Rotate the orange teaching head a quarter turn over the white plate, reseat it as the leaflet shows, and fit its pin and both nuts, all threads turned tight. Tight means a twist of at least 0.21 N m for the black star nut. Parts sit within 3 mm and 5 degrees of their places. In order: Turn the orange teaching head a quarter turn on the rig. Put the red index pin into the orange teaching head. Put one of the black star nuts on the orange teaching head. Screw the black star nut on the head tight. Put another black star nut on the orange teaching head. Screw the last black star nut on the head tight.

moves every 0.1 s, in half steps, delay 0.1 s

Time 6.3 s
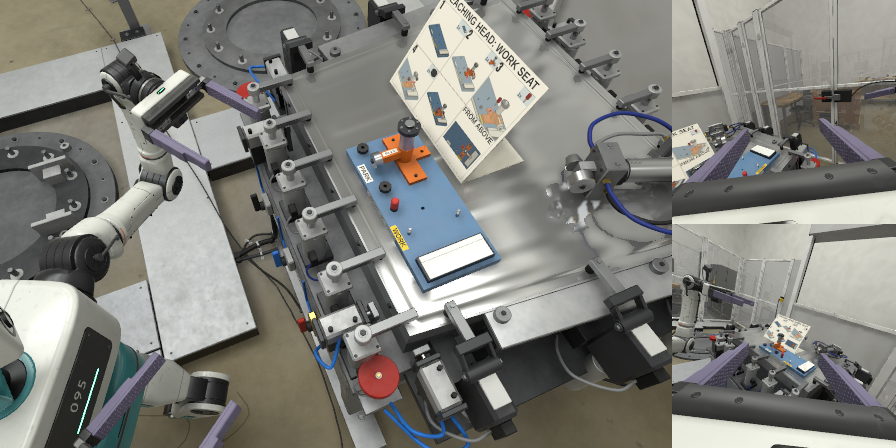C558 R452654284550507587586487451128e430709181 L455645383584507446446498416128e391715414

hold
R500496500 L500496500
R500486500e500488500 L500488500e500488500
R500474500e499474499 L500476500e501474499
R500464500e499464499 L500464500e500464500
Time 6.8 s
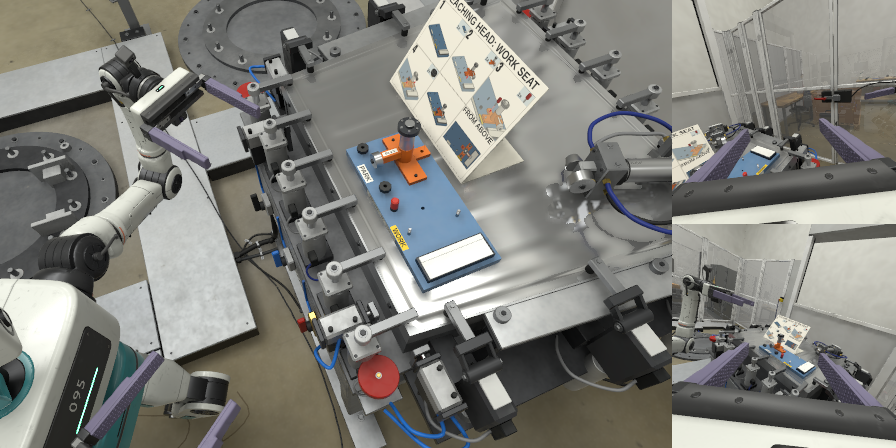C558 R452652284550507587586487451128e430708182 L456643383584507446446498416128e391713414

R500456500e504454502 L500454500e498454504
R500454500e506454503 L500452500e498452504
R500454500e504456502 L500454500e500456503
R500460500e500460500 L500462500e500462500
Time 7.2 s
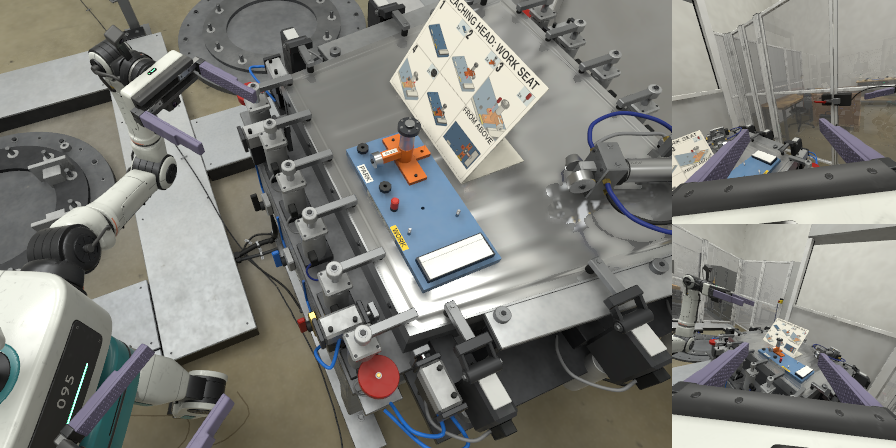C558 R452642284550507587587487451128e431699182 L455633383584507446446498416128e391704415

R500462500e500462500 L500462500e500464500
R500464500e499464499 L500464500e500464500
R500464500e497466500 L500464500e501464499
R500460500e500460500 L500460500e500460500
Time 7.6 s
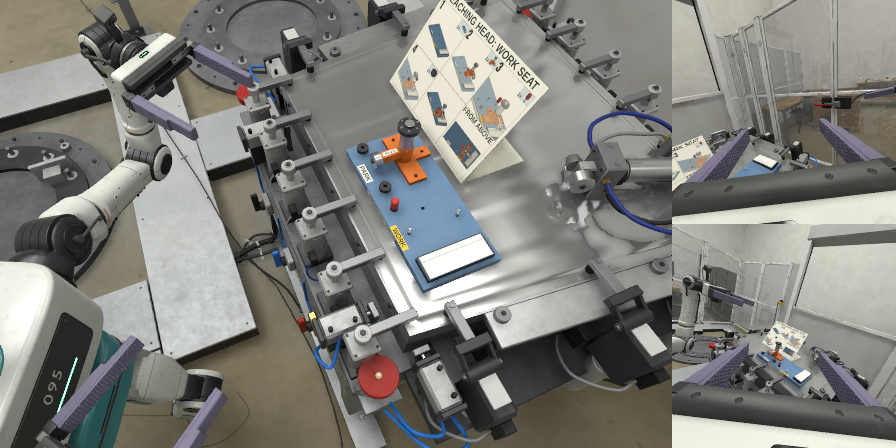C558 R452634284550507587586487451128e431690182 L455625383584507446446498416128e391695415

R500460500e500462500 L500460500e500460500
R500462500e499462499 L500462500e500462500
R500462500e500462500 L500460500e500462500
R500462500e500462500 L500462500e500462500
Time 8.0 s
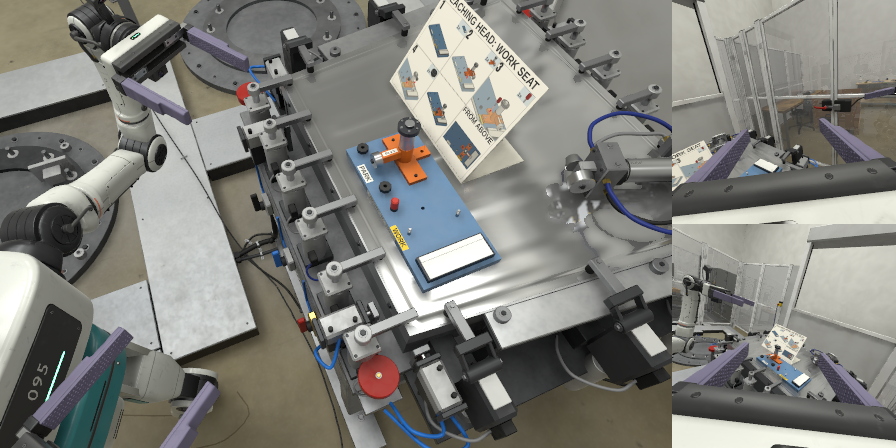C558 R452625284550507587586487451128e431681182 L456616383584507446446498416128e391687415

R500464500e500464500 L500464500e500464497
R500462500e500462500 L500462500e500462500
R500462500e500462500 L500462500e500462500
R500470500e494470497 L500472500e502472496
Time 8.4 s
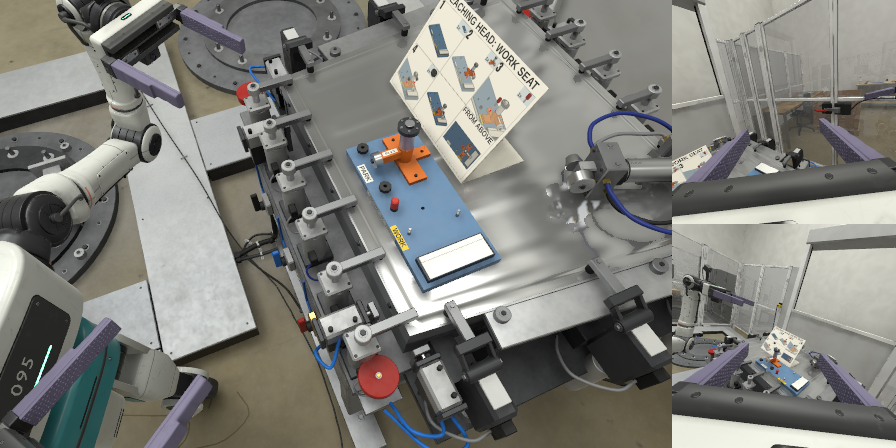C558 R452617284550507587586487451128e431673182 L455608383584507446446498416128e391679415

R500486500e492486497 L500486500e502486493
R500496500
hold
hold
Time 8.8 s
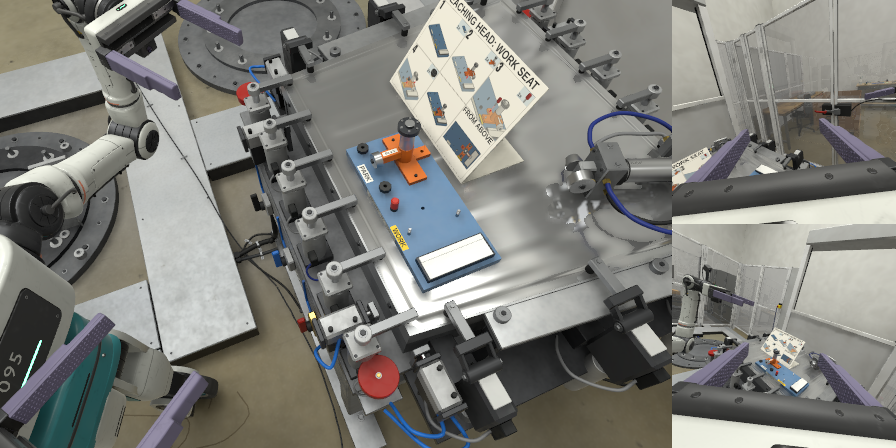C558 R452614284550507587586487451128e429669181 L455605383584507446446498416128e391675414

hold
hold
B500500505
B500500519
L499500501 B500500537
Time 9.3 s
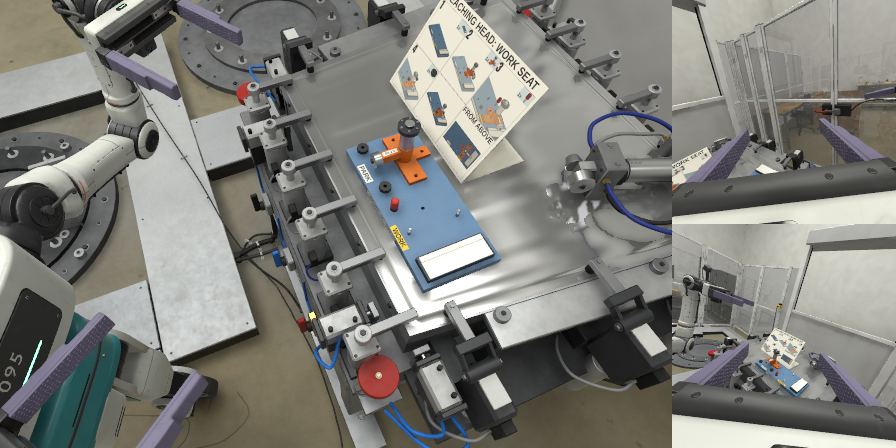C558 R452614284549507587587487452128e430669182 L455605384584507446446498416128e390675414

L497500503 B500500549
R500500503 L497500503 B500500550
B500500539
B500500520
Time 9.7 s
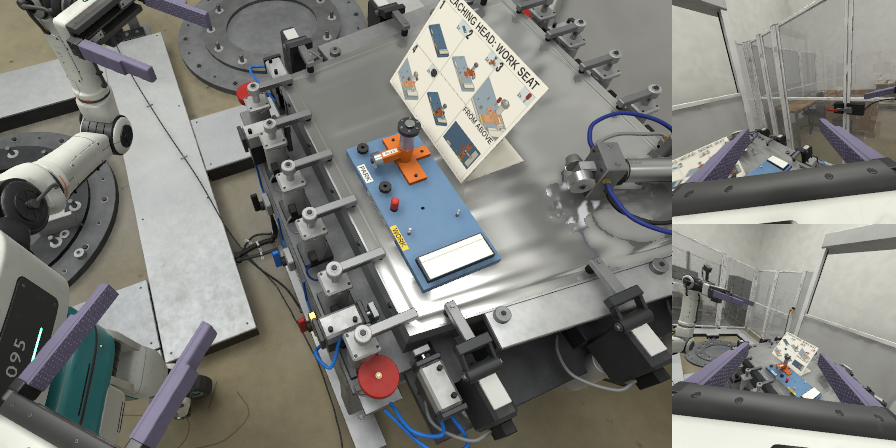C558 R451614297538507592592487464128e443669192 L441605395590507458458498409128e373675417

R500500497 L503498497 B505500502
B515500489
B529499480
B542499473
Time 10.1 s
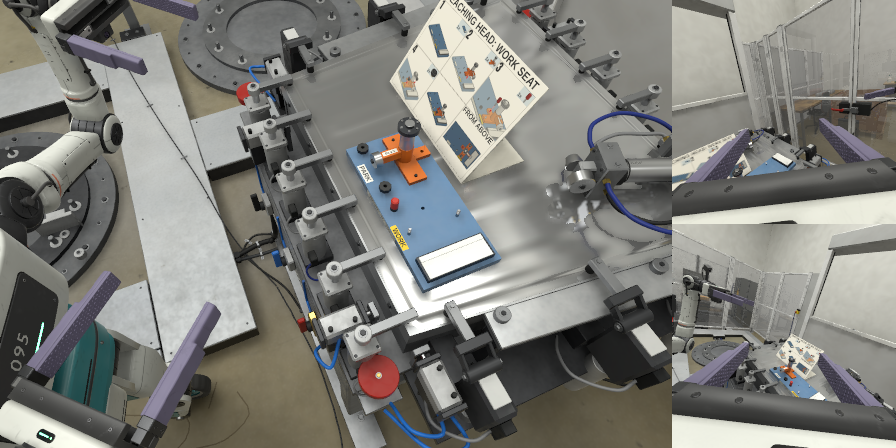C558 R453614299535507593593487466128e448669194 L440604397591506460460499408128e373675417

R507502499 L510502499 B552499467
B558498463
R501500499 B561498460
B561498460
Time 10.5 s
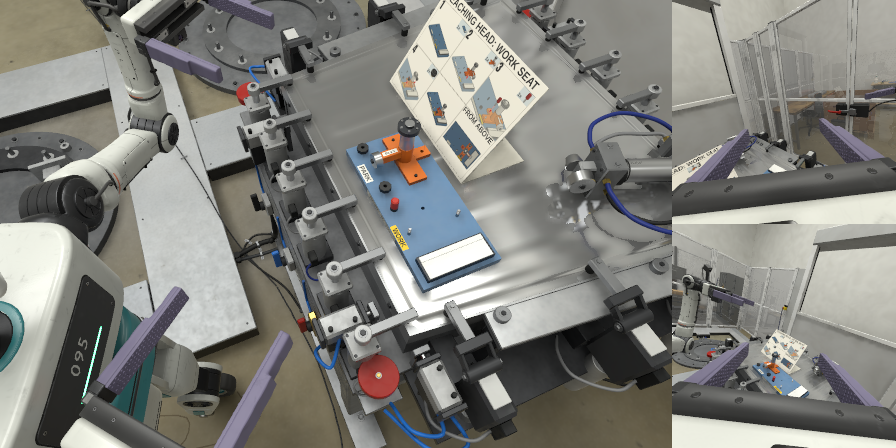C558 R476614291544507589589487457128e460669187 L473605391587507451451498413128e407674417

B557498463
B551498468
B541499473
B529499481
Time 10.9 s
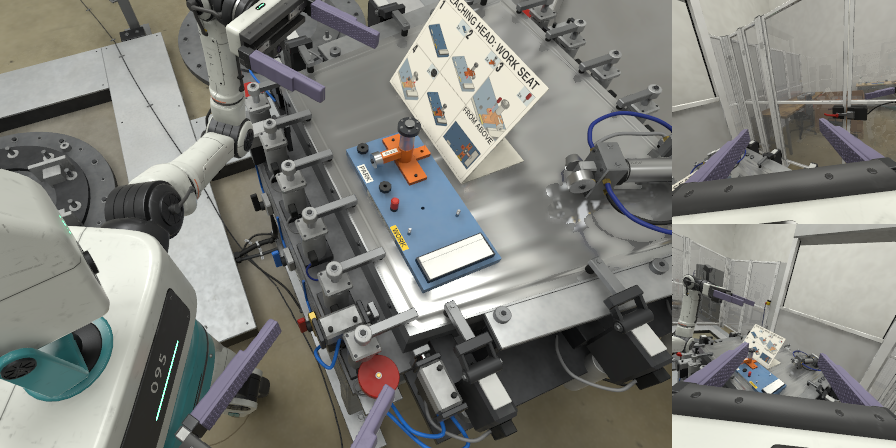C558 R501614280554507584584487447128e473669178 L510605379581507442442498419128e446674413

B515500490
L491498503
R494498503
hold
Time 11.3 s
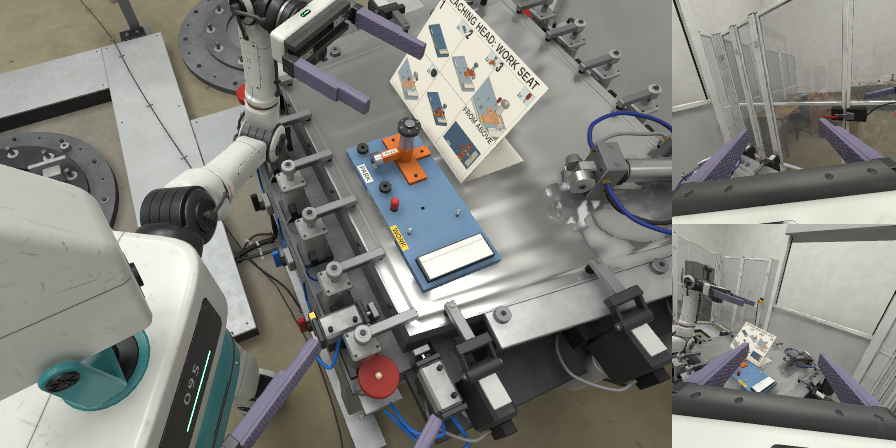C558 R509614275557507582582487444128e477669175 L522605374579507439438498421128e460674410

hold
hold
hold
hold
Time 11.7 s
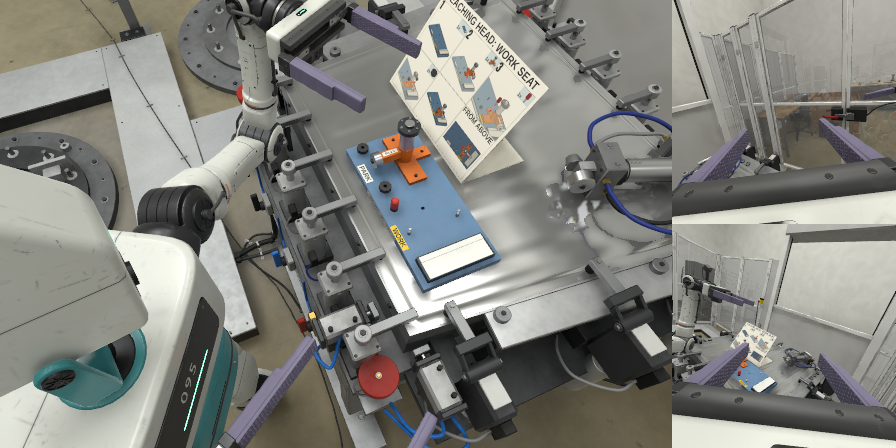C558 R508614276557507582582487444128e477669175 L521605374579507439439498421128e459675410

L506544536520508506500
L513588571539512515460
L516606589543510519460e477482514
L516606589545502521460e454476522
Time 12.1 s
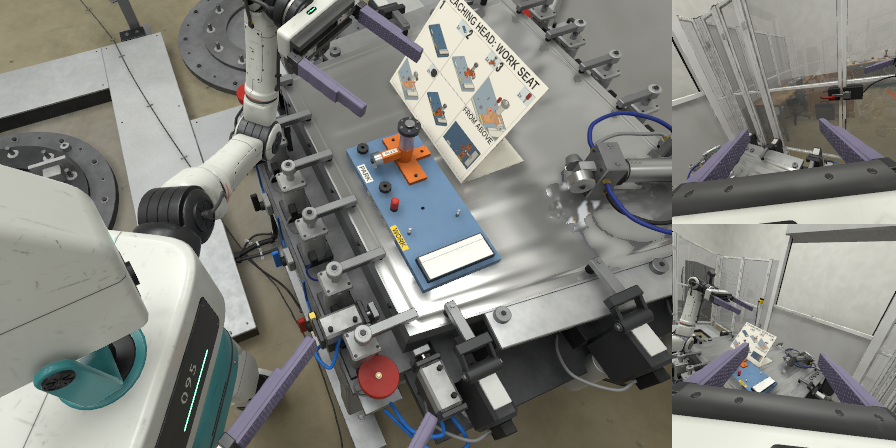C558 R509614276557507582582487444128e477669175 L522617384574523437434508425128e458674411

L516604592543492525500e444474523
L516602595540482528500e447478517
L518600597533476529469e453482512
L518602597529470530500e466488508
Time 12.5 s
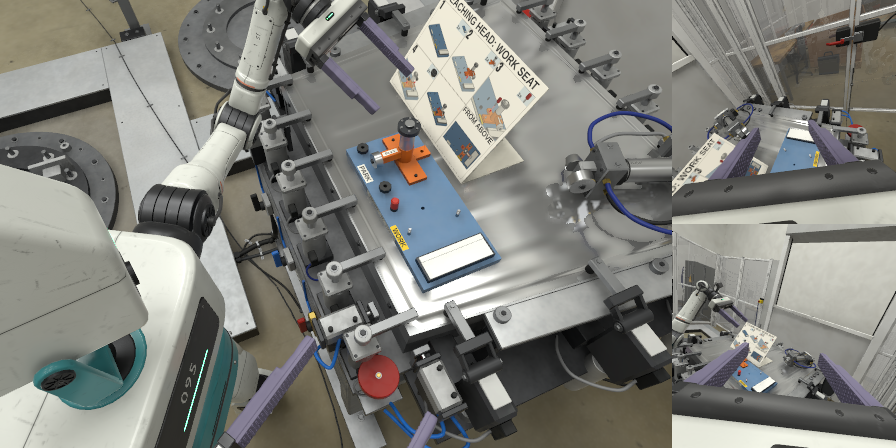C558 R508614276557507582582487444128e477669175 L526639404571553453436518425088e448669415

L515600597520468533500
L515598594512466536500
L515596588506468536500
L514594581499472534500
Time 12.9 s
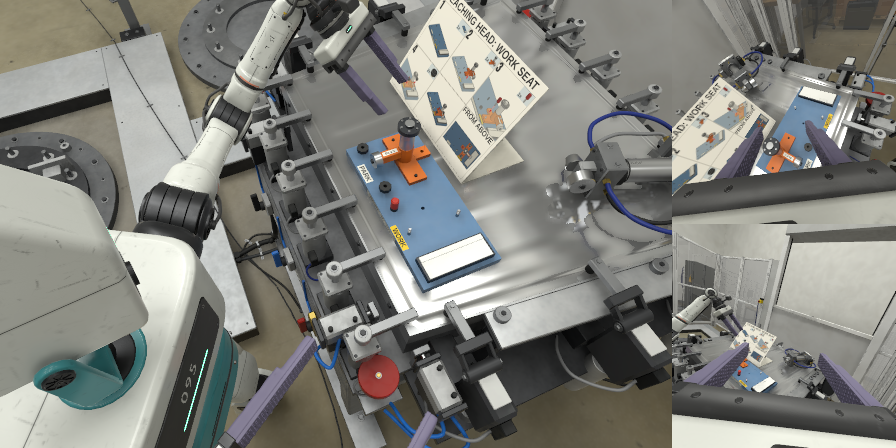C558 R508614276557507582582487444128e477669175 L529661424562575476450514414078e443667416

L514588567495476530500
L516582551495482524500
L518574530497488517500
L520562512
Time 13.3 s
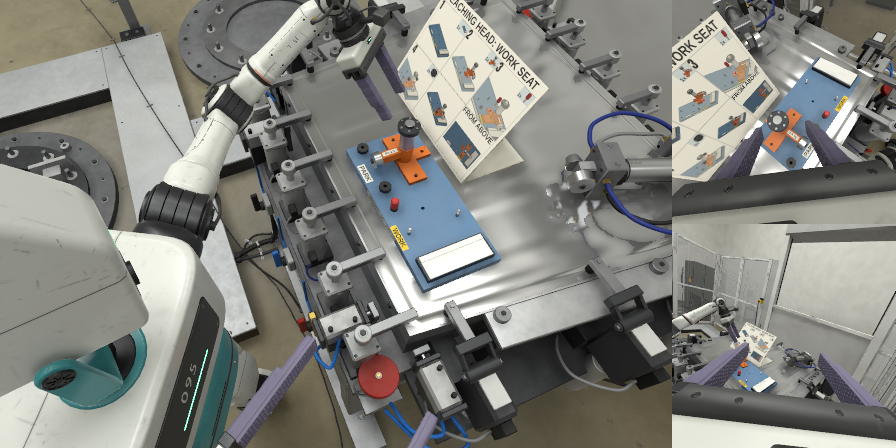C558 R508614276557507582582487444128e477669175 L532680438548586481462501408078e444662418

L513536502
L506512500500498500500
hold
hold
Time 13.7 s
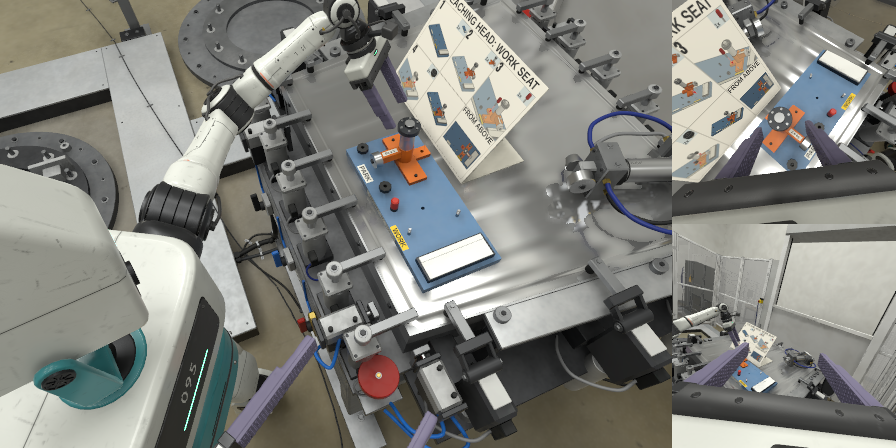C558 R508614276557507582582487444128e477669175 L535687438547587482463500407078e444662418

L513512499
L527524499
L531532498
L528534495
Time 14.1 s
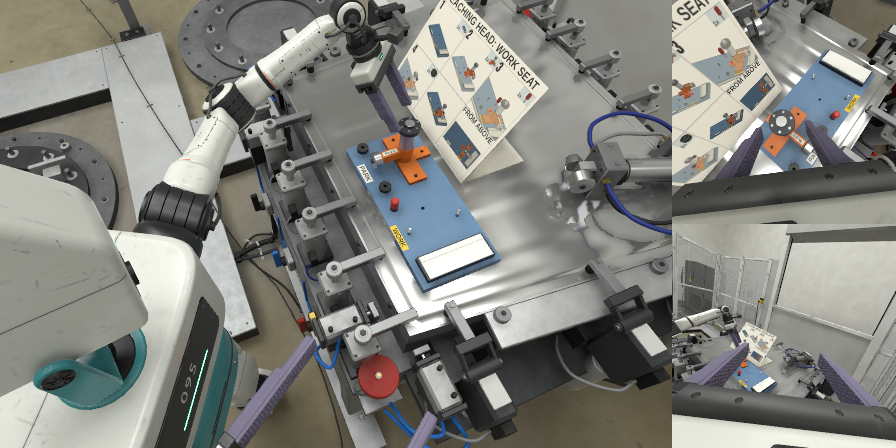C558 R508614276557507582582487444128e477669175 L538690438547587482464500407078e445661418

L524536493
L521534493
L518530496
L514524495
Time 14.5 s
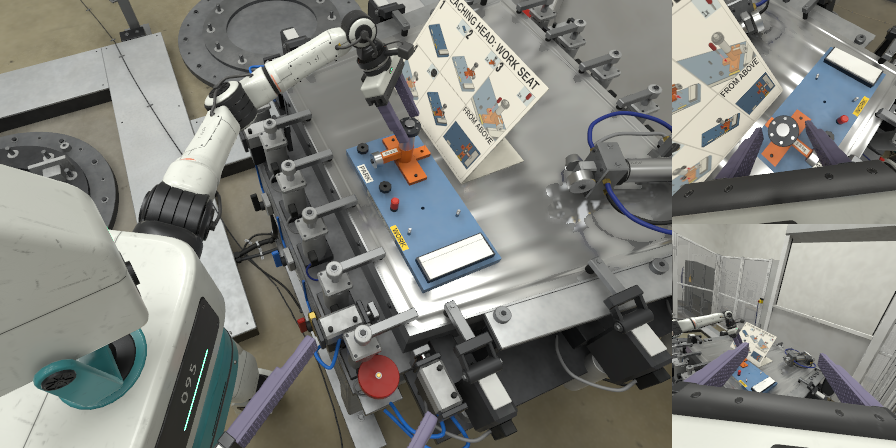C558 R508614276557507582582487444128e477669175 L543698437546587482464500407078e446659418

L507514496
hold
hold
L500500500500500500460
L500500500500500500460
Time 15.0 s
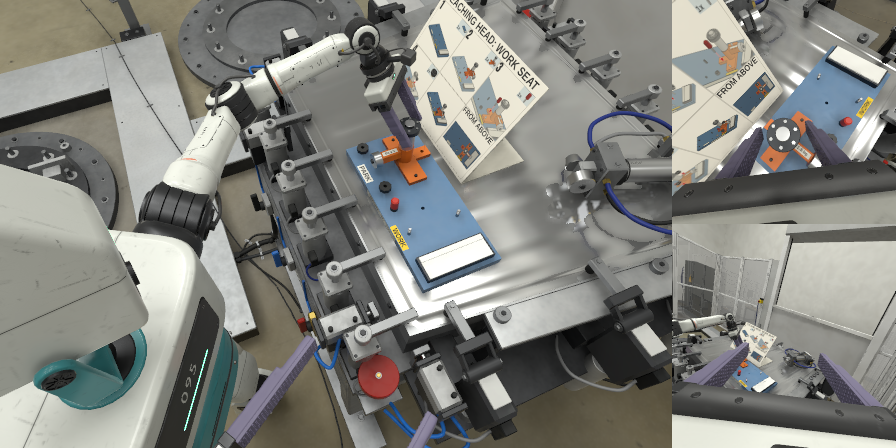C558 R508614276557507582582487444128e477669175 L545701436547587482464500407078e447659418

L501500501500500500460
hold
hold
L500500500500500500460
L500500500500500500490
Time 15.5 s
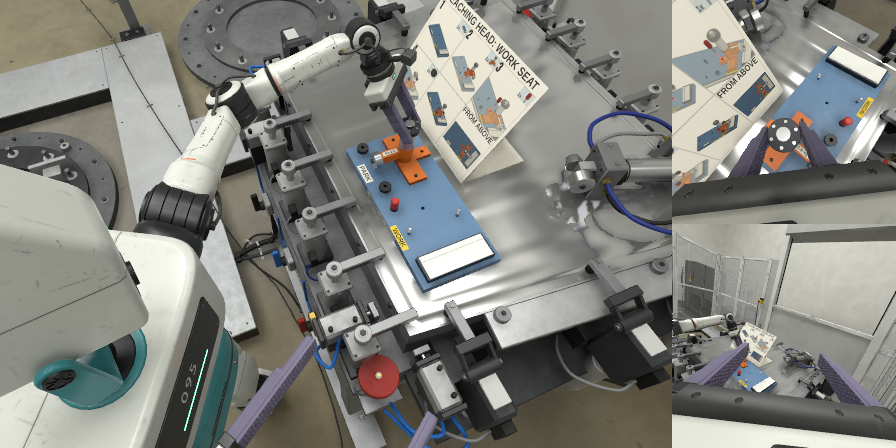C558 R508614276557507582582487444128e477669175 L545701436547587482464500407055e447659418

L500500500500500500490
L500500500500500500490
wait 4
L500490500
L500478500
L500468500
L501456499
L500452497
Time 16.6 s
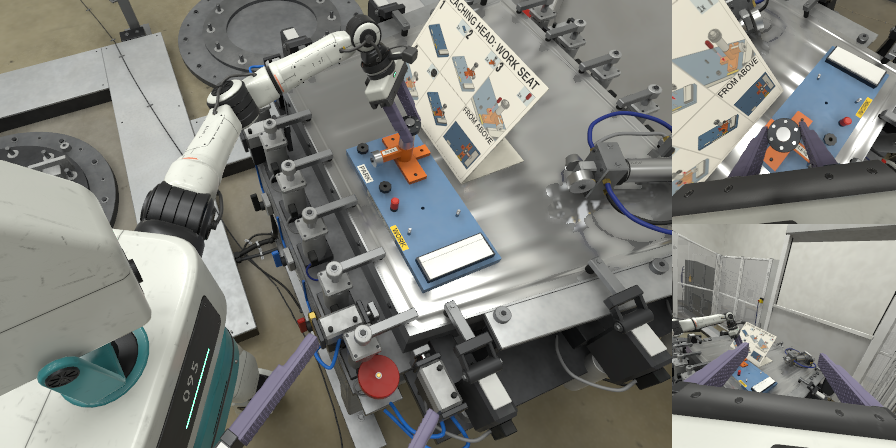C558 R509614276557507582582487444128e477669175 L545699437546587481464499407055e447659418

L499446496500498497500
L502446487499488499500
L506446478500478497500
L508456468500470497500
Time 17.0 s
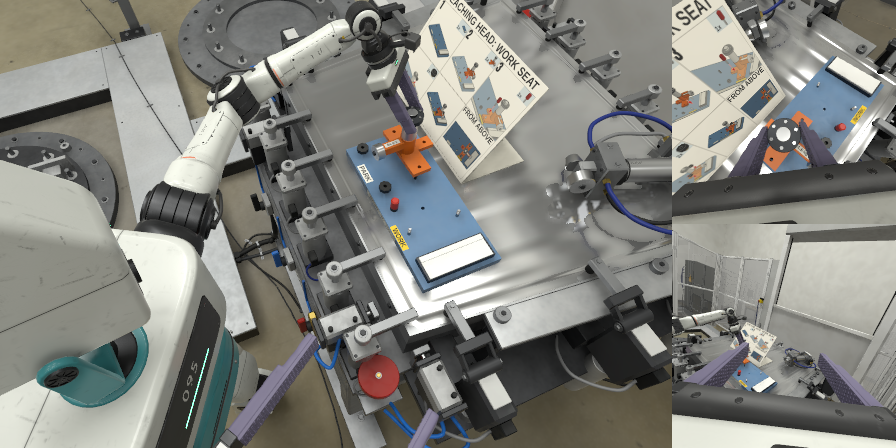C558 R509614276557507582582487444128e477669175 L546690435547587485470500405055e448656419

L509470463499466499500
L511480462497466500500
L511486462499464499500
L509488461499462499500e499492501
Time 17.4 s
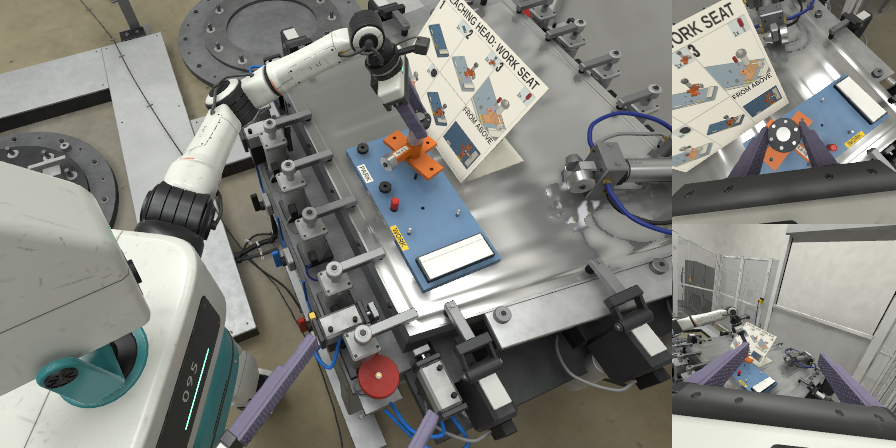C558 R509614276557507582582487444128e477669175 L549686427550587500499500400055e447658418

L508490459499464499500e503482503
L507490461497464500500e507472504
L507490461497462500500
L508490459500462500500
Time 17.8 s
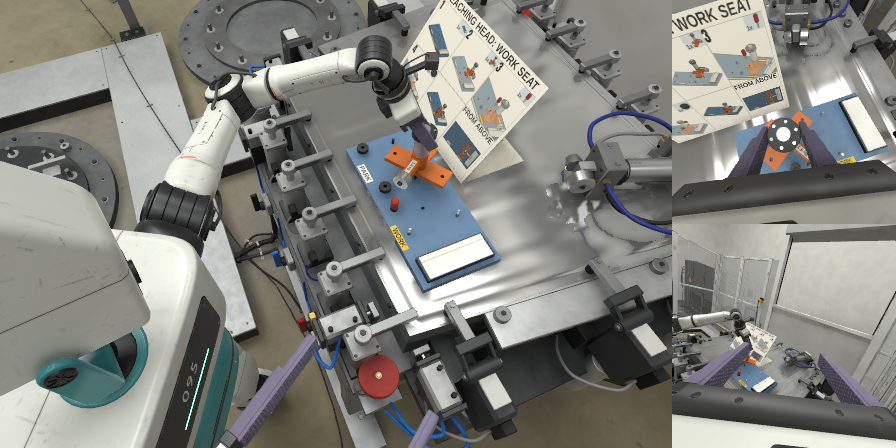C558 R509614276557507582582487444128e477669175 L551687420549587512524500403055e447655419

L508490459500462500500
L507490461499462499500
L507490461499462499500
L505490459500462500500
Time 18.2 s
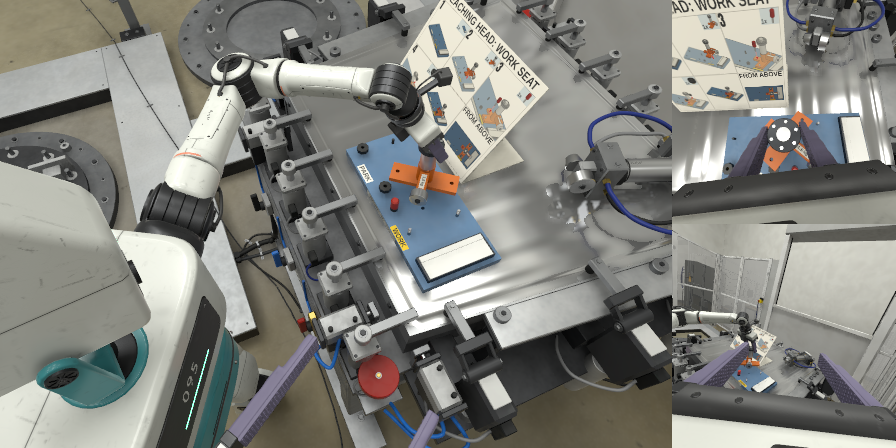C558 R509614276557507582582487444128e477669175 L553687411543587525551500414055e453644419

L507490458500462500500
L507490458500462500500
L505490459500462500500
L505488459499464499500
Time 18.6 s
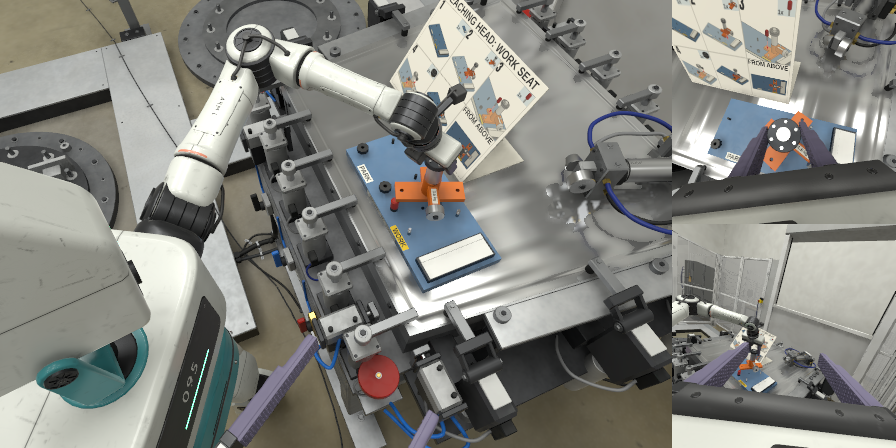C558 R509614276557507582582487444128e477669175 L555688403533587537574500432055e464626414

L505490459499464499500
L505494459501468499500
L504502463501472499500
L502508468500478497500
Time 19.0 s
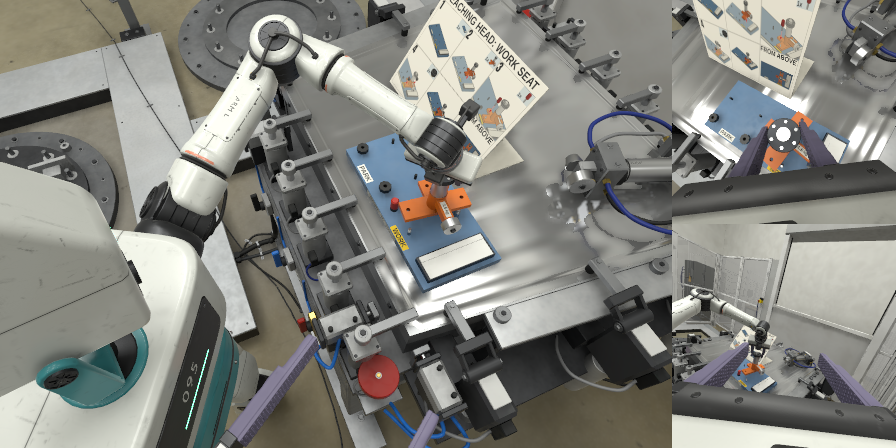C558 R509614276557507582582487444128e477669175 L557689393521587545590500456055e480614402

L502512473499482499500
L500504483
L499494493
L497488497501500499500
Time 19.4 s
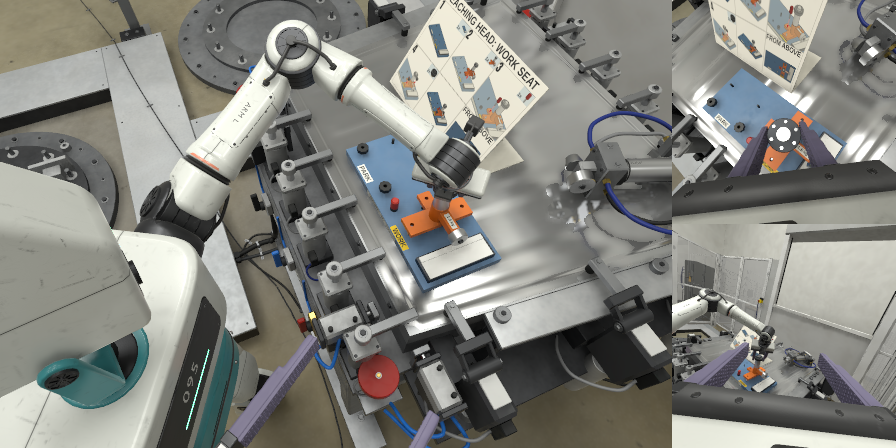C558 R509614276557507582582487444128e477669175 L558693390518587546593500464055e484613398

hold
hold
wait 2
L497488497
L494486497
